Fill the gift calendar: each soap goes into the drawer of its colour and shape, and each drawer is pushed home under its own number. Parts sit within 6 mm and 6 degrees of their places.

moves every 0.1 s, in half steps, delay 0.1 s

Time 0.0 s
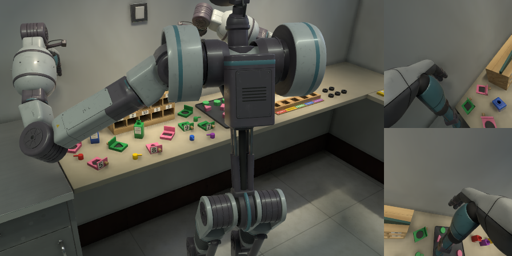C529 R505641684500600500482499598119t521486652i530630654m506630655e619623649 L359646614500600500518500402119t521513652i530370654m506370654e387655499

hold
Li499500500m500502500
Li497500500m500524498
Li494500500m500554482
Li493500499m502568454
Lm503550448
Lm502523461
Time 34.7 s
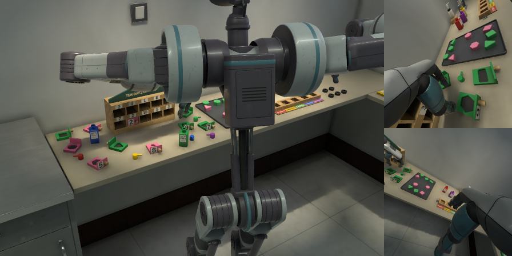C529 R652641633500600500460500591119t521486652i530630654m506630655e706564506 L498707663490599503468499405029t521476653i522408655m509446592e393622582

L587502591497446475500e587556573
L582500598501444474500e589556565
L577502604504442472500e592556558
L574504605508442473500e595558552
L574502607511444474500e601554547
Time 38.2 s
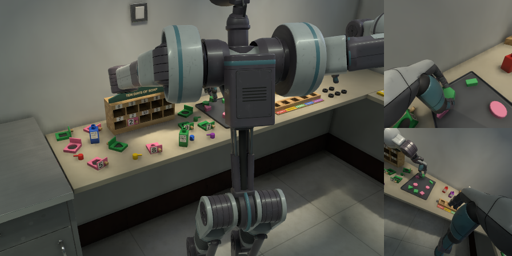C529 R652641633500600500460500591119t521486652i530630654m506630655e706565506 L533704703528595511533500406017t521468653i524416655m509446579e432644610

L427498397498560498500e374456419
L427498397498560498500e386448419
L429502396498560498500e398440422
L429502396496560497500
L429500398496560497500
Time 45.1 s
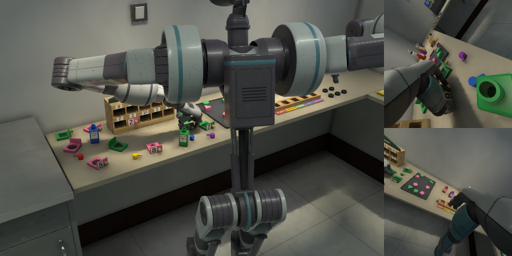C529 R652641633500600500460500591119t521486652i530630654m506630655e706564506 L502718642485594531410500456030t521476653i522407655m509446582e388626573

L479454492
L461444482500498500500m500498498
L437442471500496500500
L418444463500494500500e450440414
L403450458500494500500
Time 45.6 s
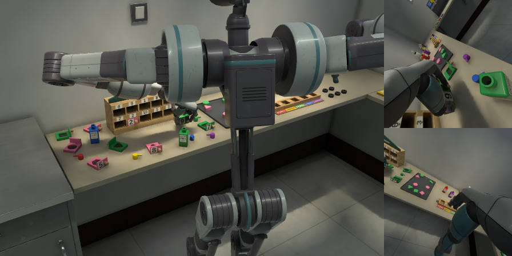C529 R652641633500600500460500591119t521486652i530630654m506630655e706564506 L495706639484594531411500455031t521476653i522407655m509444579e382617565

L395454454498492500500
L392460451498492500500
L391464453498494500500
L393470456498494502500
L395474462498494502500
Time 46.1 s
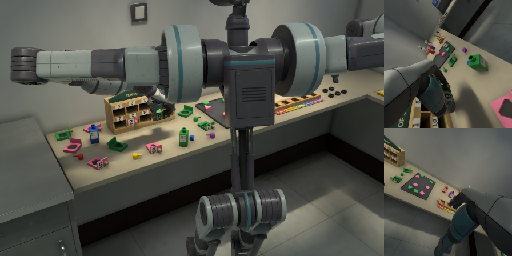C529 R652641633500600500460500591119t521486652i530630654m506630655e706565506 L468695626483594530414501450031t521476653i522407655m509444578e370603532

L409484475
L429494489500496500500
L454506505
L474512515
L489510514
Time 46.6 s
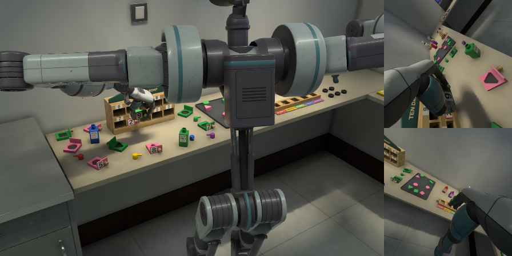C529 R652641632500600500460500591119t521486652i530630654m506630655e706565506 L447691621482594530415501447031t521476653i522407655m509444578e369599509

hold
hold
hold
hold
L496500501504502503500
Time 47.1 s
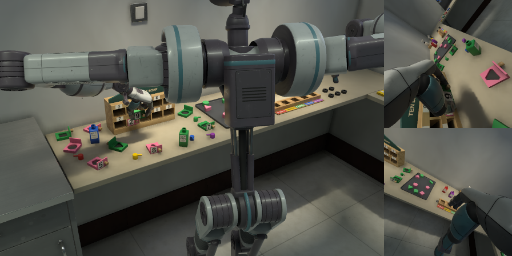C529 R652641632500600500460500591119t521486652i530630654m506630655e706564506 L446692622482594529416500446031t521476653i522407655m509444578e369599510

L491500506509504506500t503472494
L490500510
L489500514
L485502522
L482504527
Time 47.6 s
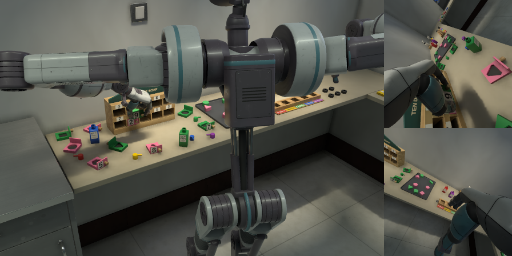C529 R652641632500600500460500591119t521486652i530630654m506630655e706564506 L443692625480592533415500448031t521476653i522407655m509444578e369599510

L481504533
L477504534
L479504531
L483502525e499494516
hold
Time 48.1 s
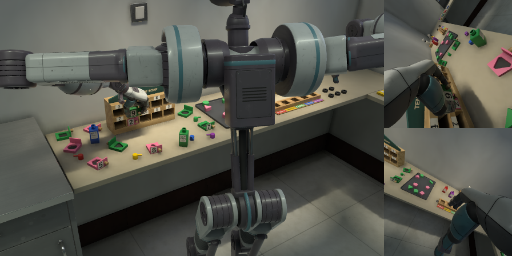C529 R652641632500600500460500591119t521486652i530630654m506630655e706564506 L439693632480592533414500448031t522476653i522406655m509444578e369600515

L494500507
L498502502
hold
hold
Lt501486498i501515498
L497502504t500501500i500501500
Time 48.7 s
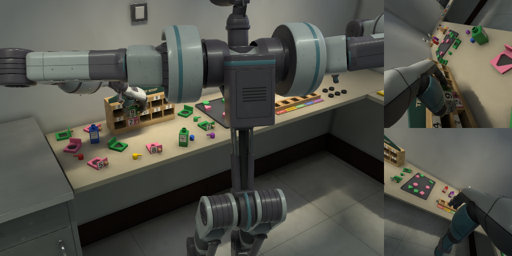C529 R652641632500600500460500591119t521486652i530630654m506630655e706564506 L438694634480592533414500448031t522476653i522406655m509444578e369599516

Li500499500
hold
L500500500t499500500i500499500
L505500497t500501500
L511500486502502502500t500505500i500496500m500500501
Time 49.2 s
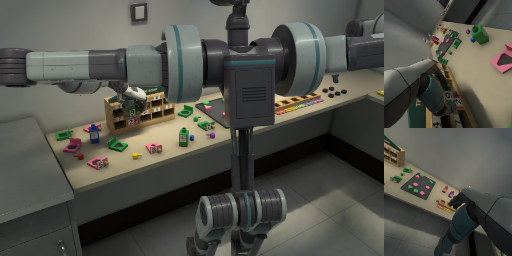C529 R652641633500600500460500591119t521486652i530630654m506630655e706564506 L438694634480592533415500448034t522479653i522404655m509444578e369599517

L517500475504504503500t500507500i500494500m500501506
L523500478505506503500t499505500i499496500m500500507
L525500489505506503500t499497500i499502500m500501513
L528502502504506503500t499494500i499508500
L528502512504506503500i501510500
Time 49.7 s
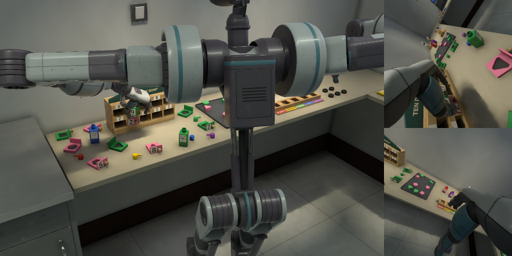C529 R652641632500600500460500591119t521486652i530630654m506630655e706564506 L444694630479590538412500452037t521481653i521402655m509445591e369600516

L519502516504506501500t500495500i501505500
L509500518504506501500i500504500
L494500519t500497500i500502500
L485500522t500499500i500503500
L481500523t499491498i502511498m500500498
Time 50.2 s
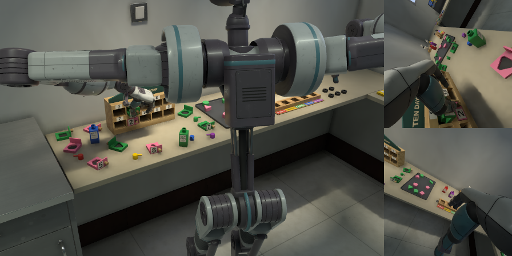C529 R652641632500600500460500591119t521486652i530630654m506630655e706564506 L446694635479589540411500455028t524476653i522409655m509445593e369600520

L483500523t498484497i502517497m500501496
L486500520t497500500i500498500m500500501
L489500514t495505501
Lt494510502
Lt494508501
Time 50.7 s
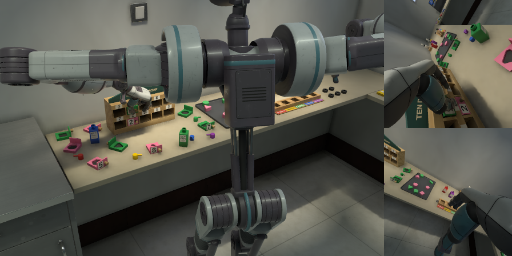C529 R652641633500600500460500591119t521486652i530630654m506630655e706564506 L442694639480589540411500455021t524471653i523412654m509445593e369600522

Lt494507500
L498502502t494506500
hold
hold
Lt496502500
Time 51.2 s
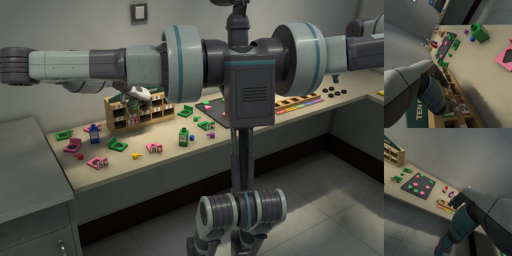C529 R652641632500600500460500591119t521486652i530630654m506630655e706564506 L442694639480589540411500455028t521476653i522410655m509445593e369600522

hold
L503498495t496501500
L513494486t496502500i499498500
L533494486t497504500i499496500
L556494495t502501500
L583498513498502500500t504500500e506506571
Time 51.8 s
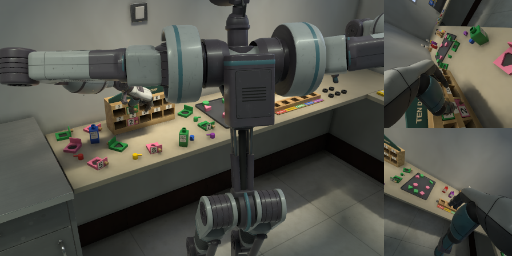C529 R652641633500600500460500591119t521486652i530630654m506630655e706564506 L445693637480589541411500455031t517478653i522409655m509445593e369600522

L604500529494504499500t504498500e511508604
L614502542493506496500e521512625
L615504546489508496500
L615504548489508494500
L615504548489508494500
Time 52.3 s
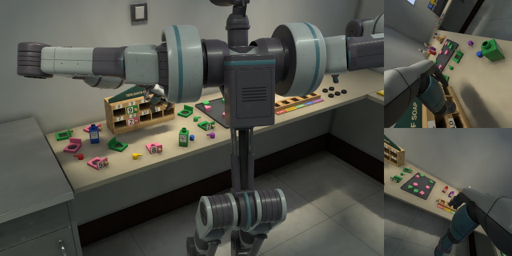C529 R652641633500600500460500591119t521486652i530630654m506630655e706564506 L472693644483592536409499459031t521478653i521406655m509445593e374603548

L615504546489510494500e556508628
L615504548487510495500
L610504553487508495500
L604502558489508496500
L595502564489508494500e577496602
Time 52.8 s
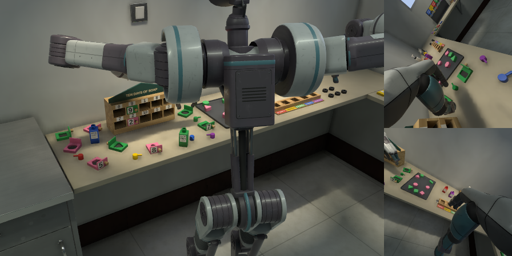C529 R652641633500600500460500591119t521486652i530630654m506630655e706565506 L502695657489596526406499466031t521478653i521406655m509445593e389606582

L589500571489508494500e582490596
L581500582491508496500
L576502589491508496500
L568502598489506496500
L564500605489506496500
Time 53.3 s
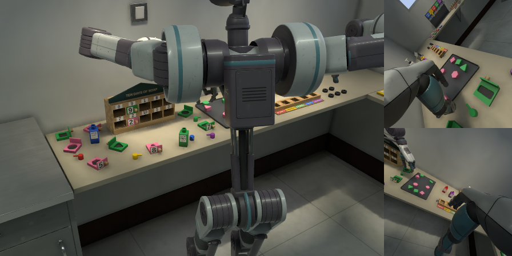C529 R652641632500600500460500591119t521486652i530630654m506630655e706564506 L525695676495598517404499473031t521478653i521406655m509445593e411605607

L563502609489508496500
L563508609489508496500e610542559
L561516609488508498500e621544555
L560524608490508498500e632546552
L556538597492506498500e636550542
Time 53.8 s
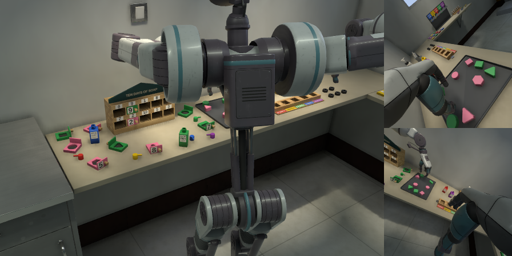C529 R652641633500600500460500591119t521486652i530630654m506630655e706564506 L542696704499600505402500480031t521478653i521406655m509445593e438615623

L551542590496504499500e637544530
L537538567
L524530542
L508516520
L501506506
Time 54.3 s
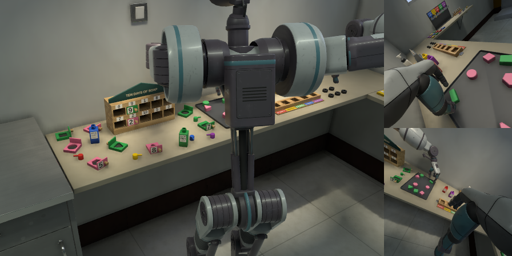C529 R652641633500600500460500591119t521486652i530630654m506630655e706564506 L554706724501600499401501484031t521478653i521406655m509445593e470626631

hold
hold
hold
hold
L503518495
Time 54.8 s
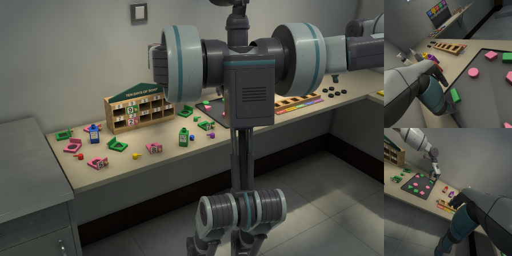C529 R652641633500600500460500591119t521486652i530630654m506630655e706564506 L554707724500600500401500484031t521478653i521406655m509445593e471626631

L508536489500502500500t500498500i500502500
L508546489t500495500i501505500
L503536496t500495500
L500522498t500495500i501505500
Lt500496500i500504500
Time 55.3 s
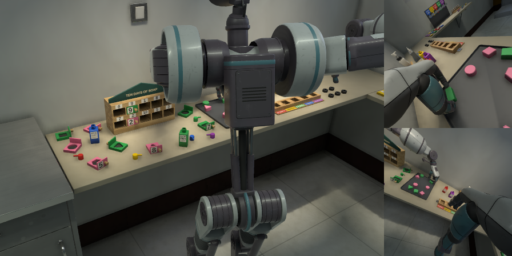C529 R652641633500600500460500591119t521486652i530630654m506630655e706564506 L555714723500600500401500484026t521474653i522410655m509445593e473631630

Li500502500m500500499
Lt501491498i501508498m500500497
L500502500t501485496i502515496m500501496
Lt501483496i502517496m500501496
Lt501482496i502517497m500500496
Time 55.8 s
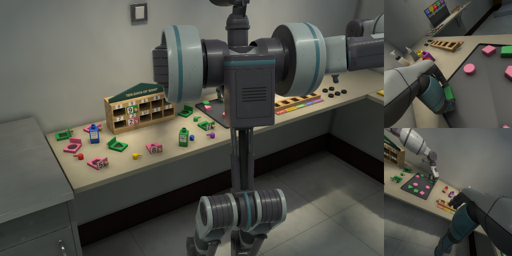C529 R652641633500600500460500591119t521486652i530630654m506630655e706564506 L555716723500600500401500484022t521471653i522413654m509446590e474631630

Lm500500496
L500496500m500500496
L500484500m500500496
L499470496e481476504
L491456484500498500500m500500496
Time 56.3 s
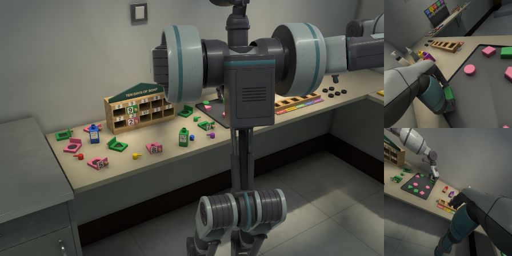C529 R652641633500600500460500591119t521486652i530630654m506630655e706565506 L555714723500600500401500484022t521471653i522413655m509446584e473631630

L483452466500496500500
L473464443500490500500t502483496m500500496
L465478423498484500500e384464478
L456490405498478500500m500499498e376456468
L451494392498474498500e375448460
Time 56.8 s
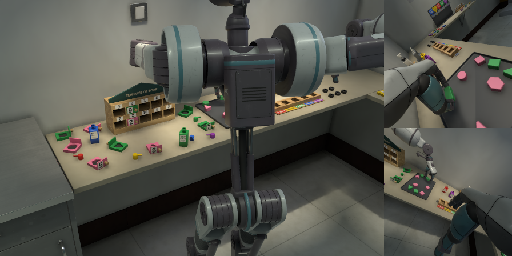C529 R652641633500600500460500591119t521486652i530630654m506630655e706565506 L549705709499600501403499476022t521471653i522412655m509446579e453622628

L450496386498472498500e386440458
L448500383498472500500
L450500384498474500500
L450498386498474500500
L450502386496472499500
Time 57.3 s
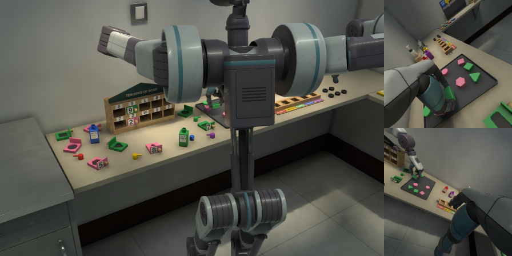C529 R652641633500600500460500591119t521486652i530630654m506630655e706565506 L536704679500600501412500453022t521471653i522412655m509445579e424607617

L450504388498472500500
L455506401498480500500
L463506419498488500500
L477510450498494500500
L491514476
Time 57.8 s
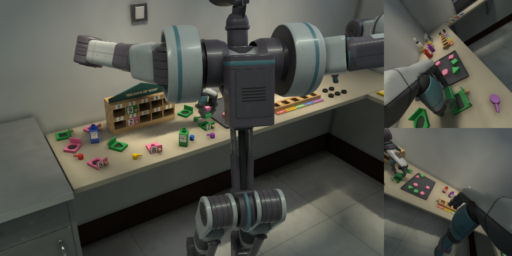C529 R652641632500600500460500591119t521486652i530630654m506630655e706565506 L525705654501600500422501437022t521471653i522412655m509445579e404612600

L499510494
hold
hold
hold
hold
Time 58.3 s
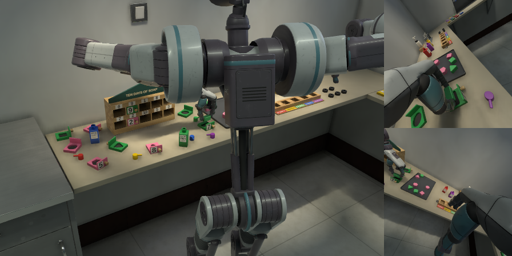C529 R652641633500600500460500591119t521486652i530630654m506630655e706564506 L524707652500600500422500437022t521471653i522412655m509445579e402614597

hold
L498512500
L498524500
L496530497502500500500e502516498
L498526500t501488497i502513497
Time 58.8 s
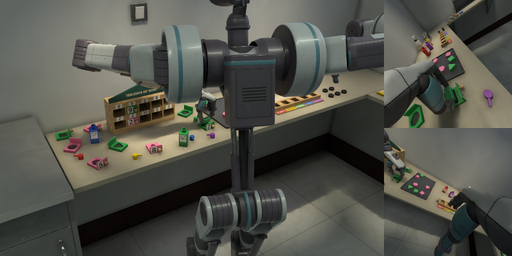C529 R652641633500600500460500591119t521486652i530630654m506630655e706564506 L524710652500600500422500437022t521471653i522412655m509445579e403615597

L498522500t500496499i500504499
L500518500500500498500t500501500i500499500
L500510500
Li500499500
Lt500501500
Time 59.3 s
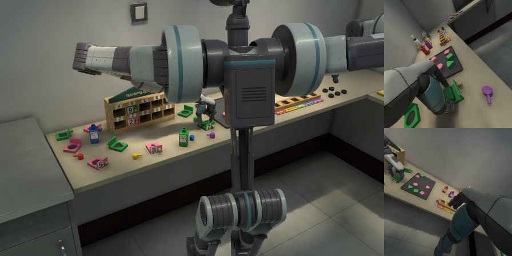C529 R652641633500600500460500591119t521486652i530630654m506630655e706564506 L523714652501600501422501437025t521473653i522411655m509445579e403618597

Lt500503500i499497500
Lt500506500i499495500m500501504
Lm500501508
Lt500503500i500498500m500502509
Lm500500509
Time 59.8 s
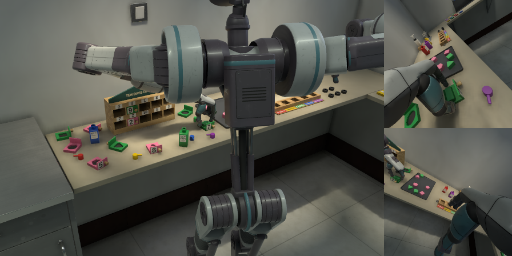C529 R652641633500600500460500591119t521486652i530630654m506630655e706564506 L523714652501600501422501437032t521478653i521406655m509446584e403618596

L500488500m499500506
L502472500m499499504
L505466497505502505500t501504500i500496500m500499502
L507472493512502513500t501507500i500493500
L517486479522500521500t501507500i500493500m500500501
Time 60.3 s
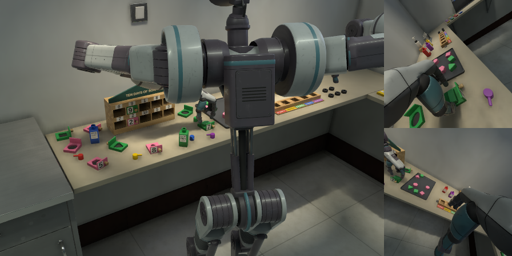C529 R652641633500600500460500591119t521486652i530630654m506630655e706564506 L524709652499600503422501438035t521480653i522404655m509446592e402616597

L529494469533500527500t500505500
L532500466532502525500e536540524
L526500473525500519500e534526523
L516500483514500513500e523516515
Le511508506
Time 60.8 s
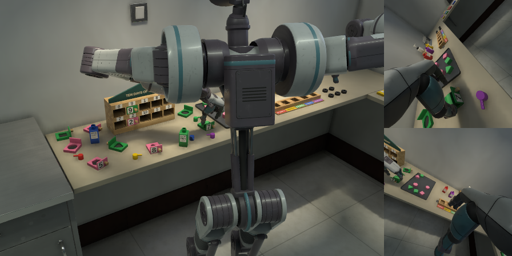C529 R652641632500600500460500591119t521486652i530630654m506630655e706564506 L529708646480595526422500438044t522486653i522398655m508446593e408623601

hold
hold
hold
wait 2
L500512500
L500524498502500500500
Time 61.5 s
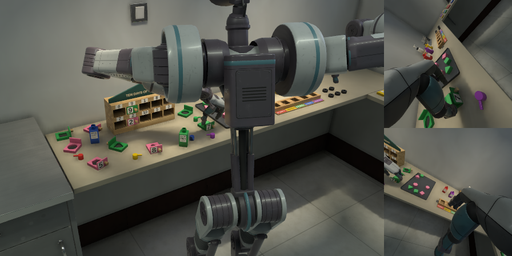C529 R652641633500600500460500591119t521486652i530630654m506630655e706564506 L529708645479594527421500438044t522486653i522398655m508446593e410624601

L501538496
L500542498t500497500i500501500e505526495
L500536500t500493500i500505500e505520497
L500524500t500490500i500508500e502512498
Lt499488500i500511500
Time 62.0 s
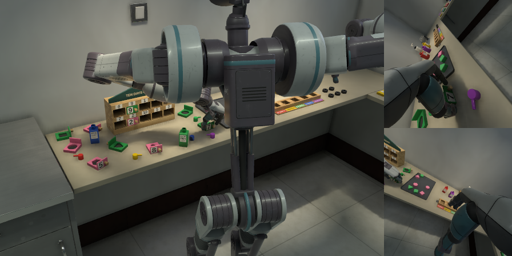C529 R652641633500600500460500591119t521486652i530630654m506630655e706564506 L530716645478594527421500438041t522484653i522399655m508446593e411630600

Lt500501500i500501500
Lt500494499i501508499m500500499
Lt502484497i503518497m500500496
Lt502472494i503527494
Li503526494m500500496
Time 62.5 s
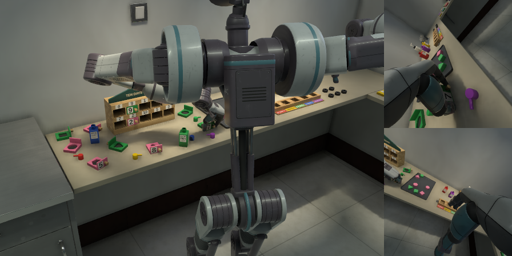C529 R652641633500600500460500591119t521486652i530630654m506630655e706564506 L530718645478594527421500438031t521478653i522406655m508446591e411631600

Lt502471494i503528494m500500496
Li504528494m500500496
Lm500500496
Lm500500496
L500498500
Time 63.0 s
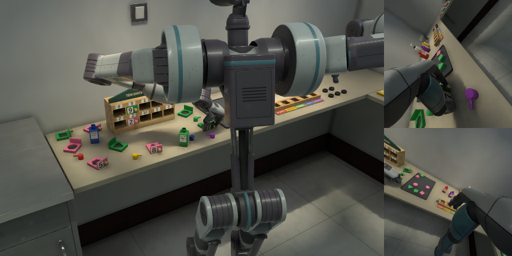C529 R652641633500600500460500591119t521486652i530630654m506630655e706564506 L530718645478594527421500438030t521476653i521407655m508446585e411631600

L498486500m500500496
L494470499
L479454494
L460448484m500498498e458458475
L435456477e440454455
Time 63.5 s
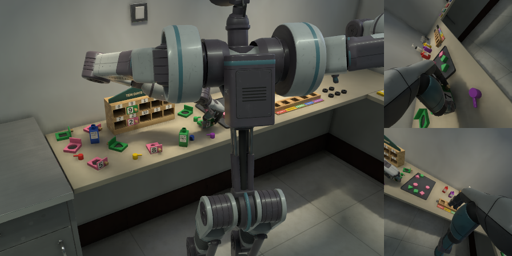C529 R652641633500600500460500591119t521486652i530630654m506630655e706564506 L528712644478594527421500438030t522476653i521407655m508446580e409627599

L415472468500502500500e426458432
L398486461500504500500e415460407
L386492456500504500500e412458390
L383496456498504500500
L383500456498504500500
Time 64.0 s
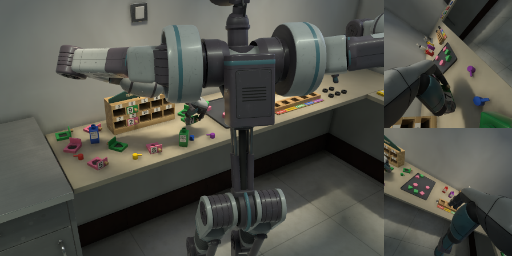C529 R652641633500600500460500591119t521486652i530630654m506630655e706564506 L502705635479594529420501440031t522476653i521407655m508444578e385614573

L382498457500504500500e434456364
L381500455498504500500e445452362
L381500455498504502500e453454360
L381502455498504502500e466462358
L382500457498504500500e476468356
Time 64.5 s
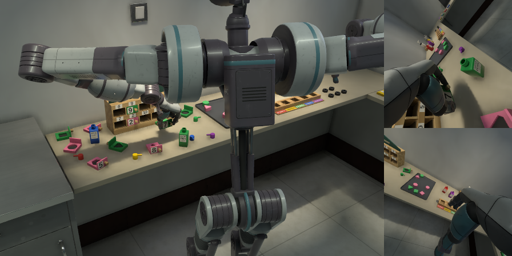C529 R652641633500600500460500591119t521486652i530630654m506630655e706564506 L474705624481594529418501443031t522476653i521407655m508444578e373605543

L382500457498504500500e487478354
L384504460e496488362
L389504465500502502500
L404508478
L422510492
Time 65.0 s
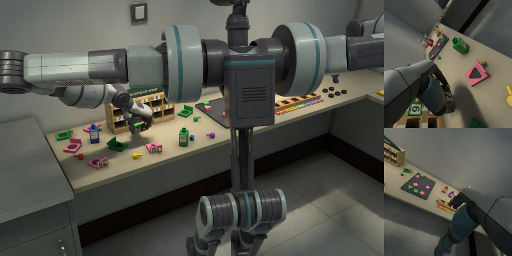C529 R652641632500600500460500591119t521486652i530630654m506630655e706564506 L444705613482594529416500446031t522476653i521407655m508444578e370600506

L450516506
L473516513
L489510512
hold
hold
